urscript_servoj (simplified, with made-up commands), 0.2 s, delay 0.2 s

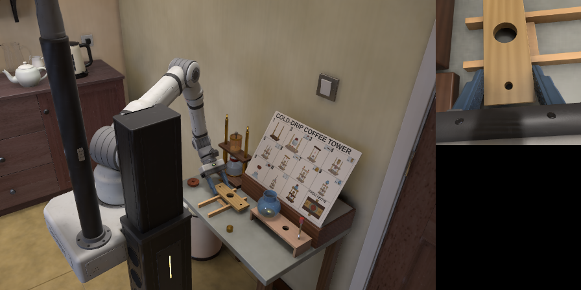R joints 69 66 99 -53 53 -16, 89 -460 25, -71 7 -71, 10 100 0, 58. Torso joints 537. Base. Camera -801 364 929, 65 -58 -49, -66 -76 3
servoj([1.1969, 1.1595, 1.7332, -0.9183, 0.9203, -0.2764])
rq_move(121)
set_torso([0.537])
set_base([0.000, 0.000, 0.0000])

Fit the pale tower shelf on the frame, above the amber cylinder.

servoj([1.1958, 1.1286, 1.7511, -0.9095, 0.9285, -0.2890])
rq_move(135)
